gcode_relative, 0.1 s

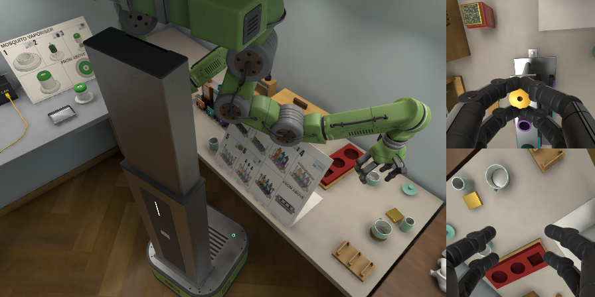R 228 -579 236, 0 0 -100, -65 76 0, 56, tips 18 -36 146, 18 36 147, -18 36 147, -18 -36 146. L 383 8 174, 11 -2 -99, -93 34 -11, 0, tips 19 4 147, 18 -6 147, -18 -6 145, -18 5 145. Base. Camera -529 -537 1039, 54 38 -75, 57 -82 -1

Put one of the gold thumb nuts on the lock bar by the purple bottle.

T1 G91 G1 X0.0 Y0.0 Z0.0 A0.0 B0.0 C0.0 S56.9
T2 G91 G1 X0.1 Y0.0 Z-0.4 A0.0 B-0.1 C0.2 S0.0
